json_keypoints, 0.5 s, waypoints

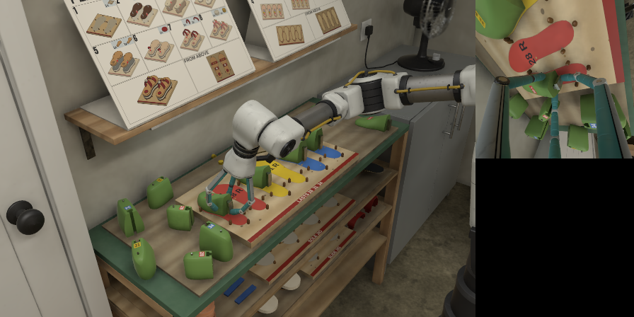R 598 190 55, 34 4 -94, -55 82 -16, 40, tips 0 -29 198, 19 10 198, -24 14 199. Base. Camera -86 848 785, 59 -61 -53, -74 -67 -5
{"arm": {"points": [557.4, 185.1, 167.5, 614.1, 165.3, 59.4, 581.5, 214.4, 49.7], "thumb": [0.0, -29.1, 198.4], "index": [19.1, 10.5, 198.3], "middle": [-24.2, 14.2, 198.6]}, "base": [0.0, 0.0, 0.000]}

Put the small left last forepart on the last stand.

{"arm": {"points": [557.1, 185.2, 165.5, 617.5, 160.4, 58.5, 578.0, 219.6, 46.8], "thumb": [0.0, -36.9, 198.9], "index": [27.1, 15.8, 198.9], "middle": [-31.3, 17.7, 198.8]}, "base": [0.0, 0.1, 0.000]}
